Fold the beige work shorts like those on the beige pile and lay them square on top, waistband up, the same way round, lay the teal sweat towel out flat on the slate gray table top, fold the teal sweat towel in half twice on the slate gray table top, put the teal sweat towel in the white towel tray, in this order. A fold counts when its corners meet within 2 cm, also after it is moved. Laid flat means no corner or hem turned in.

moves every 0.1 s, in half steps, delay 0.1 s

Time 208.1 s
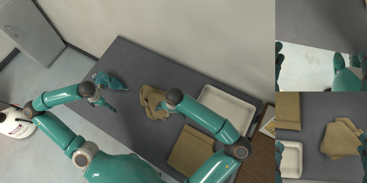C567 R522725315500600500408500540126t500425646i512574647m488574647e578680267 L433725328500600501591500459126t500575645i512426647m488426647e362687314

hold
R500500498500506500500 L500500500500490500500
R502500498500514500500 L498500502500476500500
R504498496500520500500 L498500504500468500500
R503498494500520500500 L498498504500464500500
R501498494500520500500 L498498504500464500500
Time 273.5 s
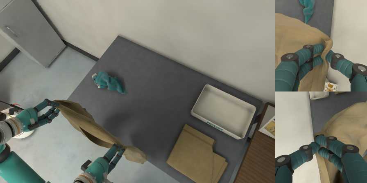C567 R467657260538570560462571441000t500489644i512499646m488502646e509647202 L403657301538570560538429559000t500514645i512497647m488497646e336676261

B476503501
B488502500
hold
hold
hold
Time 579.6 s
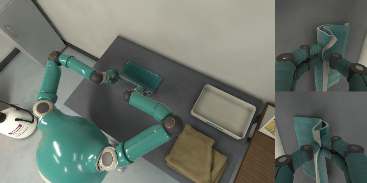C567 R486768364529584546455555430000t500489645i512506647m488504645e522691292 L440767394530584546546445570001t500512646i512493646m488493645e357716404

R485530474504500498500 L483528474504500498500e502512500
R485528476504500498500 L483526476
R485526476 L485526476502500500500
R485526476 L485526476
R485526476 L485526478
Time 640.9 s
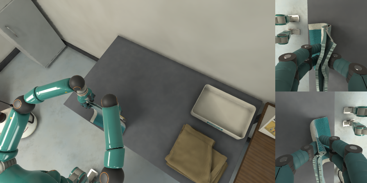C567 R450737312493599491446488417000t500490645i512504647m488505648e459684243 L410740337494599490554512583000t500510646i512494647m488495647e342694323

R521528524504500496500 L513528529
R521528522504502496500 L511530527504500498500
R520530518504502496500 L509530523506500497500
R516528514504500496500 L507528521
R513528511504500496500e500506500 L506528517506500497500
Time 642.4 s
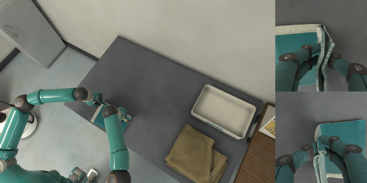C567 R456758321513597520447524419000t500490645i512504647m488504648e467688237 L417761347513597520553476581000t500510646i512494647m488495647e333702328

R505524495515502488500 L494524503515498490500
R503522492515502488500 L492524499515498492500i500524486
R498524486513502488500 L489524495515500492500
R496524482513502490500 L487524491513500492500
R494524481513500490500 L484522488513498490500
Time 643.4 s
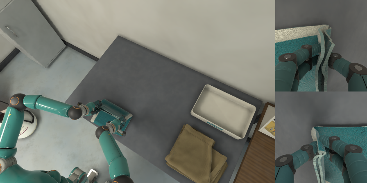C567 R451770314529584546454554429000t500490645i512504647m488504647e470685232 L413772341530584545546446570000t500510646i512495647m488495647e323706331

R491520477511502493500 L482520484511498493500
R491520475507502493500e502506502 L484518482507498495500
R491520475505502493500e500506504 L482520482508498497500
R489522473505502495500e501512506 L482522480508500497500
R489522473505502495500e504512504 L482520480508500497500
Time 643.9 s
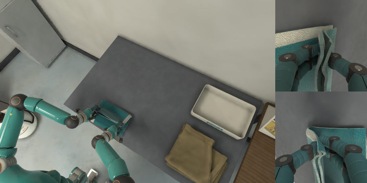C567 R448774309533578552458562434000t500490645i512504647m488504647e471687232 L409776337534578552543438566000t500510646i512495647m488495647e322708332

R491518477507502495500e501510506 L482518482507498495500
R494516481507502495500e501510506 L484516486505498495500
R496514484505502495500e499514508 L487512489506498497500
R499508490e504510502 L492508497
Re502502500
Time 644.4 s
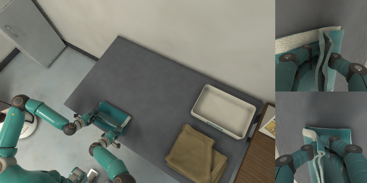C567 R445778304536573557460568439000t500490646i512504647m488504647e471690234 L406780331537573557540432562000t500510646i512495646m488495647e322712332

hold
hold
hold
R505504495500502498500 L496502502
R505506495 L496504498502500500500
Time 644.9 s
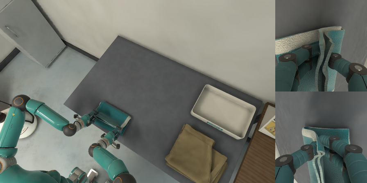C567 R445778304536573557460568439000t500490646i512504647m488504647e471690234 L406780331537573557540432562000t500510646i512495646m488495647e322712332

R507508493 L498506496
R509512493 L497508492
R511514493500502498500 L497508490
R511514493502500498500 L499510490502498500500
R511512491 L499508490
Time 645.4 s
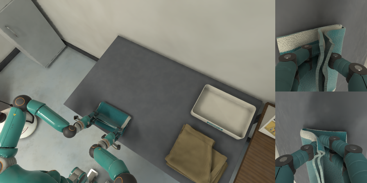C567 R445780303537573558460568439000t500490646i512504647m488504647e472692234 L406781329538573557540431561000t500510646i512495646m488495647e323713332

R509510493 L497508490
R507508493 L497506494
R507506495500502498500 L498504498
hold
hold
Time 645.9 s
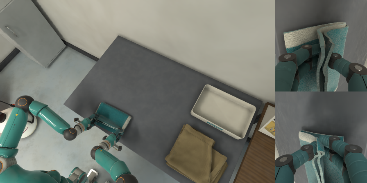C567 R446782302537572559461569439000t500490646i512504647m488504647e473693233 L406782327538572558539431560000t500510646i512495646m488495647e325715332

hold
Rt500528483i500481488m500478487 Lt500472482i500520488m500522487
R506500499t500512492i500496495m500494494 L496500504t500488492i500505495m500507494
R506500501t500493499i500514500m500513499 L499498506t500507499i500488500m500488499
R508498501t500485500i500519500m500519499 L499496506t500515500i500482501m500481500
R506498501t500483501i500519500m500520500 L499496506t500517501i500480501m500480500
R502496504i500512500m500513500 L502496504t500512501i500487501m500487501
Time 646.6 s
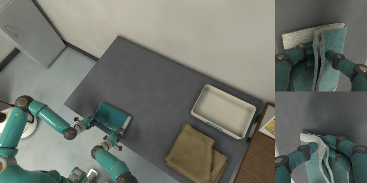C567 R448781302538572558461569440018t500482645i512517646m488517646e473693233 L406782328537572558539431561019t500519645i512483646m488483646e325714332

R503496506t500496501i500505501m500505501 L503496506t500504500i500495500m500495500
R502496504m500500501 L502496504t500499500m500500501
R502496502t500501500i500499500 L502496504i500501500m500501500
R504496500i500499500 L500498504t500499500
R504498500 L496500504
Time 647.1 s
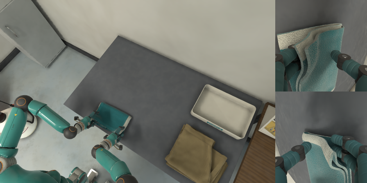C567 R448780303538572558461569440033t500474646i512524647m488525647e473692232 L407780329537572558539431561033t500525646i512475647m488475647e324714332

R504500498 L495500505
R505500495 L489500507
R507500493 L485500508
R509500493 L481500508
R511500493 L479498510
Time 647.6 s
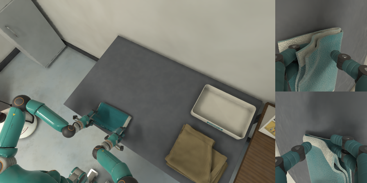C567 R450780302538572558461569440032t500475645i512524647m488524647e474692231 L404780331537572558539431561033t500525646i512476647m488476647e321713332

R511500491 L479500510
R509500491 L479500510
R511500489 L477500509
R513498486 L475500509
R512498484 L475500509e476492499
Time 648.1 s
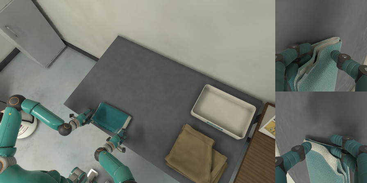C567 R453780299538572558461569440032t500475645i512524647m488524647e477692226 L397780334537572558539431561033t500525646i512476647m488476647e313713333

R512500484 L475498509e474488499
R512500482 L475498507e472492499
R512500482 L476500505e474496499
R511498487 L481498506
R507500489 L484498504
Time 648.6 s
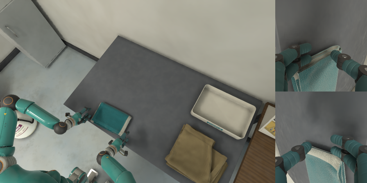C567 R457779295538572558461570440032t500475645i512524647m488524647e479692222 L391780336538572558539431560033t500525646i512476647m488476647e307711333

L490502503
hold
hold
hold
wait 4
R491502491504500498500t500492500i500508500m500508500 L497500490504500498500t500508500i500492500m500492500
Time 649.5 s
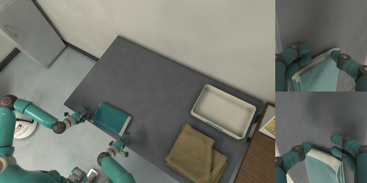C567 R457780293538572558461569440032t500475645i512524647m488524647e479692220 L390780336537572558539431561033t500525646i512476647m488476647e304711332

R482502484507500495500t500491500i500509500m500509500 L494502481507500495500t500509500i500491500m500491500
R473504477507500495500 L491504471507500495500
R469504475507500495500 L488502467507500495500
R469506477507500495500 L488502467507500495500i500499500m500499500
R472508481507500495500 L490506469507500495500e518516502
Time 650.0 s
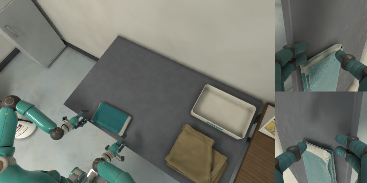C567 R451780288540567563464575444049t500466645i512533647m488533647e479695223 L387780330540567562536426556050t500534646i512467647m488467647e305714333

R472510487507500495500e488518534 L497508472507500495500e526516501
R473512491505500495500 L501510474508500497500
R473512495506500497500 L505512475506500497500
R473514495506500497500 L507516475506500497500
R475514497505500495500 L509514475505500495500e542512499
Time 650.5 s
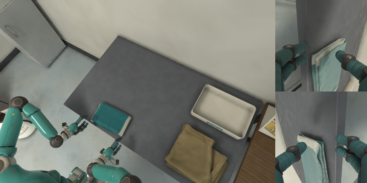C567 R444783285543561566467579449050t500466645i512533647m488533647e476701232 L387783322543561567533421551050t500534646i512467647m488467647e312720333

R478514499505500495500 L509514477505500495500e556492496
R482514500506500497500 L510512481506500497500e566474492
R486510500506500497500 L509508487506500497500e563464491
R492506499 L503504494e539474491
Le512490497
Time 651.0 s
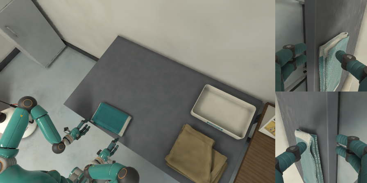C567 R438786285545556569469583453050t500466645i512533647m488533647e472708240 L390786317545556570531417547050t500534646i512467647m488467647e328716331

hold
hold
hold
hold
L499498506490500503500
L495494511481502506500
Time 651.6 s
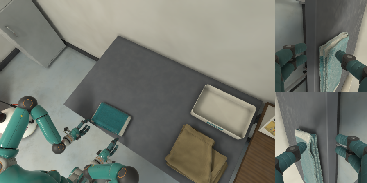C567 R438786285545556569469583453050t500466645i512533647m488533647e472708240 L389786318544558568532419549050t500534646i512467647m488467647e327714331

L493488513476502505500
L494486515475502507500
L494486517475502507500e447452496
L494486519477502507500
L492486519477502507500
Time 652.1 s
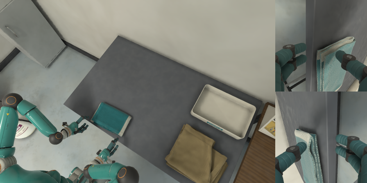C567 R438786285545556569469583453050t500466645i512533647m488533647e472708240 L388783321541573554537432564050t500534646i512467647m488467647e314705332

L492488519475502507500
L494492519475502507500
L494494517476502505500
L494496517476504499500
L494500517475506491500
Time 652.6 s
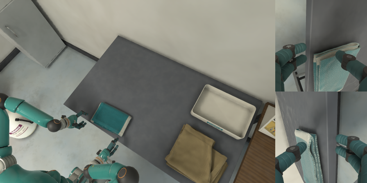C567 R438786285545556569469583453050t500466645i512533647m488533647e472708240 L386781326538586535541451577050t500534646i512467647m488467647e302697330

L492502517474508487500e448496488
L492502517474508487500
L494500517474508487500
L494502517475508489500
L494502517475508489500
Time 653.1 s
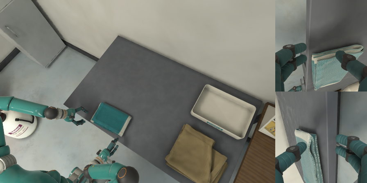C567 R438786285545556569469583453050t500466645i512533647m488533647e472708240 L384781330550586508543467584050t500534646i512467647m488467647e288697326

L494502515474508487500
L494502515474506487500
L496502515474508487500
L495502513474508487500
L497502510474508487500
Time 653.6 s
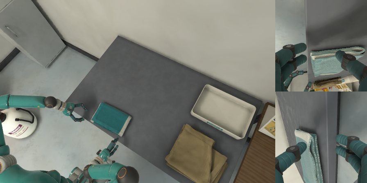C567 R438786285545556569469583453050t500466645i512533647m488533647e472708240 L383781334560579484545483588050t500534646i512467647m488467647e282704326

L497502508474508487500
L499502506476508487500
L500500504485506492500
hold
hold
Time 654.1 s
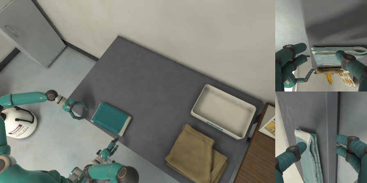C567 R438786285545556569469583453050t500466645i512533647m488533647e472708240 L383781335565569468549494587050t500534646i512467647m488467647e281711327

L500500498
L500500498500498498500t500504500i500496500m500496500
L503500494504492496500t500505500i500495500m500495500
L507500487509486491500
L510498483511484489500
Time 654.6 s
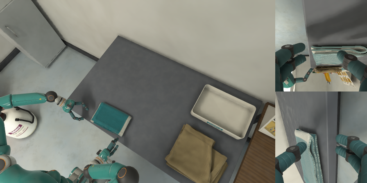C567 R438786285545556569469583453050t500466645i512533647m488533647e472708240 L384781334569568474544489589058t500538646i512463647m488463647e279710326

L512498481511484489500
L514496480511482489500
L516498478511482487500
L518498480511484487500
L518500482509486489500
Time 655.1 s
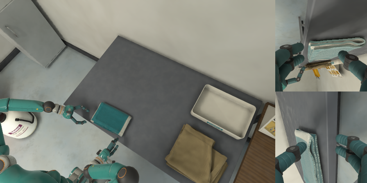C567 R438786285545556569469583453050t500466645i512533647m488533647e472708240 L388781329579561493527476593059t500539646i512462647m488462647e278706325

L518500486505490493500
L517502492e535474508
L517506494e531496508
L519510492500500500500
L521510491
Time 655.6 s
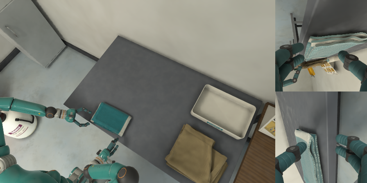C567 R438786285545556569469583453050t500466645i512533647m488533647e472708240 L392781326581558498522473594060t500539646i512462647m488462647e286699327

L519512494
L515508494
L511506495
L508504497
hold
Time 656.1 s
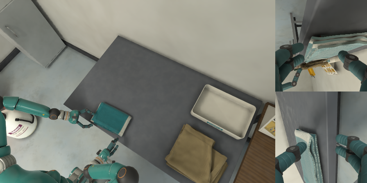C567 R438786285545556569469583453050t500466645i512533647m488533647e471708240 L397784325581558498522473594060t500539646i512462647m488462647e294699329

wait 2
L500500502
L500500504
L502500504
L505500505
L505500505
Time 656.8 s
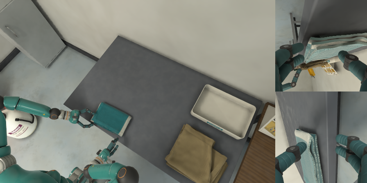C567 R438786285545556569469583453050t500466645i512533647m488533647e471708240 L397784325581558498522473594060t500539646i512462647m488462647e294699329

L503500508
L503502508
L505502507
L505500505
L503500506
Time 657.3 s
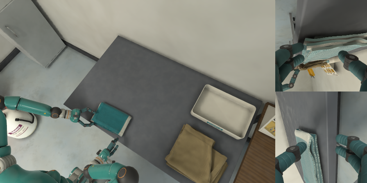C567 R438786285545556569469583453050t500466645i512533647m488533647e471708240 L398784327581558498522473594060t500539646i512462647m488462647e294700329

L503500506
L502500504
hold
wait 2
L500498500
L500496502
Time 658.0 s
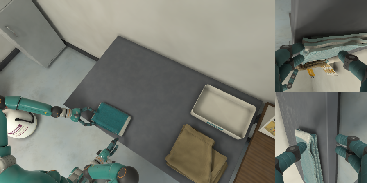C567 R438786285545556569469583453050t500466645i512533647m488533647e471708240 L399784328581558498522473594060t500539646i512462647m488462647e294701329

L500496502
L502496502
L502496502
hold
L502498502
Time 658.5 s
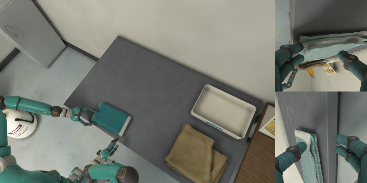C567 R438786285545556569469583453050t500466645i512533647m488533647e471708240 L399783329581558498522473594060t500539646i512462647m488462647e294701329

L502498504
L503498506
hold
L502500502
L502500502
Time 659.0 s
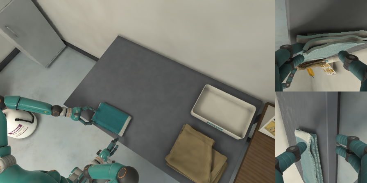C567 R438786285545556569469583453050t500466645i512533647m488533647e471708240 L400783329581558498522473594060t500539646i512462647m488462647e294701329

hold
hold
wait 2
Re500502500 Le508488499
hold
Le514482498
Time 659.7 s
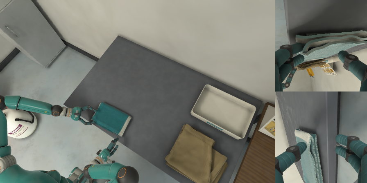C567 R438786285545556569469583453050t500466645i512533647m488533647e472708240 L400783330581558498522473594060t500539646i512462647m488462647e295700329

L502498500504506504500
L506498497509516509500
L508498497512520513500
L508498497512522513500
L509496495514522513500
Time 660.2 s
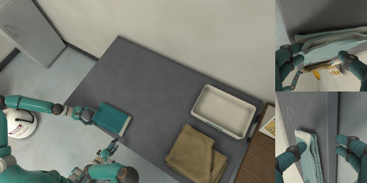C567 R438786285545556569469583453050t500466645i512533647m488533647e472708240 L401782329577563494532469590060t500539646i512462647m488462647e296700329

L509496495514520513500
L511494495511520511500
L509498495511520511500
L507500493516514512500e527486503
L507496493522506514500e540452493
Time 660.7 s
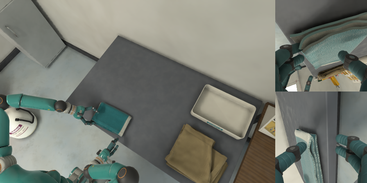C567 R438786285545556569469583453050t500466645i512533647m488533647e472708240 L403782327568572487553464577060t500539646i512462647m488462647e298703330

L507496491526502513500e543444491
L505498489526502513500e534468494
L505496491525502511500
L503500494523502511500
L505498493525502511500
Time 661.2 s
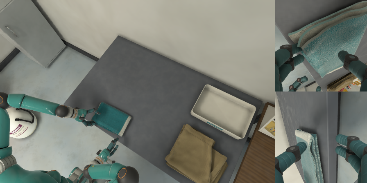C567 R438786285545556570469583453050t500466645i512533647m488533647e472708240 L405781325558581502561455565060t500539646i512462647m488462647e307694329

L505498491526502513500
L503498494526500513500
L504498496525500511500
L502500498519492508500
L500500500512480503500e532496496
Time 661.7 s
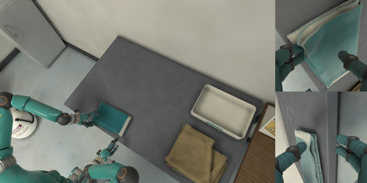C567 R438786285545556569469583453050t500466645i512533647m488533647e472708240 L405781324549584522567447553060t500539646i512462647m488462647e315692329

L498498502510474501500
L498498504510474499500
L498500504508474499500
L498500504508474499500
L500500504510474501500
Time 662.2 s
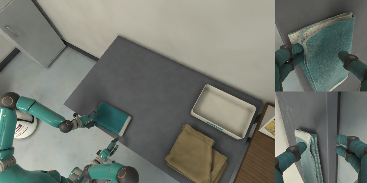C567 R438786285545556569469583453050t500466645i512533647m488533647e472708240 L405780325541581542553442562060t500539646i512462647m488462647e324693328

L500500502510474501500
L500500502506482499500
hold
hold
hold
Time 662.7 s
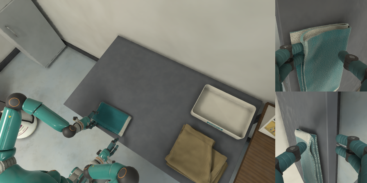C567 R438786285545556569469583453050t500466645i512533647m488533647e472708240 L405780326534579552543438566060t500539646i512462647m488462647e330695327

L498498498506500497500
L498494496511500493500
L497490494513500492500e510498497
L497488494513500492500
L497486494513500490500
